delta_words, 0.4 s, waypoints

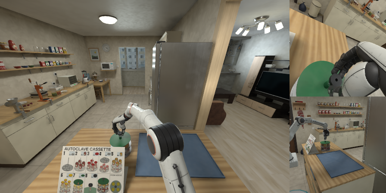R -216 602 663, 0 100 1, -90 -1 44, 29, tips 22 40 177, 34 90 178, 9 91 177, -15 61 80, -31 59 72. Base. Camera 819, 0 37 93, 100 0 0

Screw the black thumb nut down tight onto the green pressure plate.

R down 9 tipaway 0 close 15t501511498i499493498m500496499r500500500l501500500 B500500500
